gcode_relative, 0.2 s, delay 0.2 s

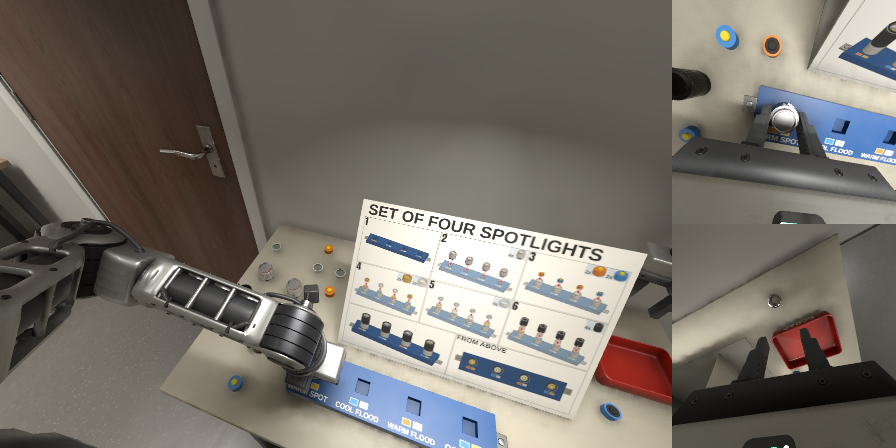R 535 -445 110, 0 1 -100, -26 -97 -1, 44. L 295 110 38, 21 -1 -98, -4 -100 0, 35. Base. Camera 120 22 559, 71 20 -67, 27 -96 0

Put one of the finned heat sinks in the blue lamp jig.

T2 G91 G1 X0.2 Y-0.2 Z-0.8 A0.0 B0.0 C0.0 S49.9
